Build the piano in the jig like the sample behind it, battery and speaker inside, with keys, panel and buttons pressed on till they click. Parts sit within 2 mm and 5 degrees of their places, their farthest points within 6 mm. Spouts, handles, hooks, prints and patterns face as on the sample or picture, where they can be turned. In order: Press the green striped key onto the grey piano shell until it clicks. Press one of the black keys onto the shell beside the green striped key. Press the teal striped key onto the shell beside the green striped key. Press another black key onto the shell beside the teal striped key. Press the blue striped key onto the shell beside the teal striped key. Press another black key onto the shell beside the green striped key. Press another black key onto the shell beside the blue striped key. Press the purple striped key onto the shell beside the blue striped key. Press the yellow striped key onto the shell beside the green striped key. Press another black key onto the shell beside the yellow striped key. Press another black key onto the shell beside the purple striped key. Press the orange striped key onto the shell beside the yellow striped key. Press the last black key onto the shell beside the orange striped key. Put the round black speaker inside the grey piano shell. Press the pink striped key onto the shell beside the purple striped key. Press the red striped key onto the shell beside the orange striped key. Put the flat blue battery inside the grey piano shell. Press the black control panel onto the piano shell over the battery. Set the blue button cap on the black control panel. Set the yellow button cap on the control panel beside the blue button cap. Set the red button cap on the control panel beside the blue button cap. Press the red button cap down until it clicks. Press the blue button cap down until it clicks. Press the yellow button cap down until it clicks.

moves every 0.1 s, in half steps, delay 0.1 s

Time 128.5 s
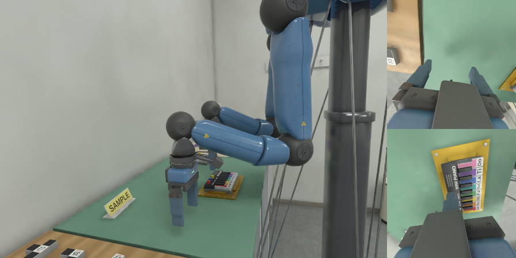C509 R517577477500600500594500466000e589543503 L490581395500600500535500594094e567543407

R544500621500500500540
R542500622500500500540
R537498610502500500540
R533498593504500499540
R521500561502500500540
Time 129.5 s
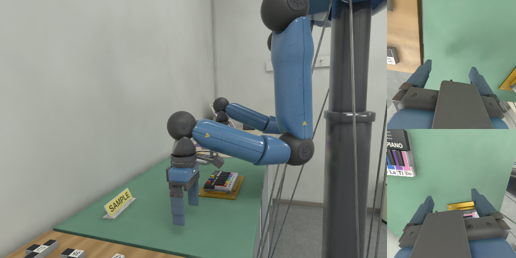C509 R532576517500600500594500466094e607542505 L491581395500600500535500594094e567543407

hold
hold
hold
hold
hold
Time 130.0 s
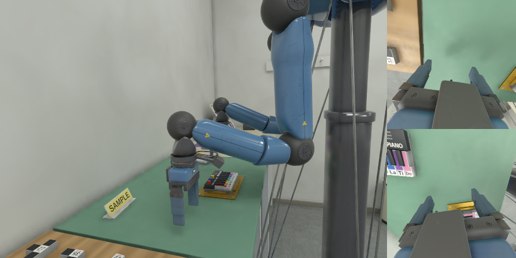C509 R532576517500600500594500466094e607542505 L491581395500600500535500594094e567543407

hold
hold
hold
hold
hold
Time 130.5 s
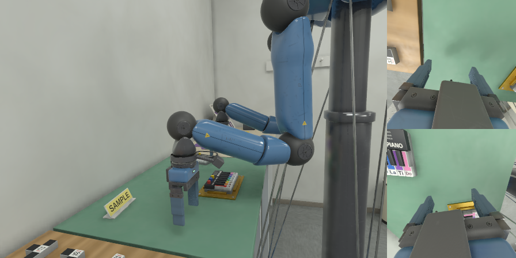C509 R532576517500600500594500466094e607542505 L491581395500600500535500594094e567543407

done
